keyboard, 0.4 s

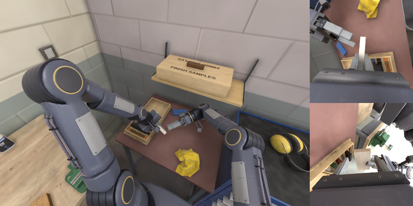R 88 633 436, -90 34 -27, -8 -74 -66, 78. L 16 610 428, 43 85 30, -69 52 -50, 15. Base. Camera 777, 0 70 71, 100 0 0

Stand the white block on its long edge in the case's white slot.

R> d6 f10 w1 L> a10 f3 w32 k8 q3 x15
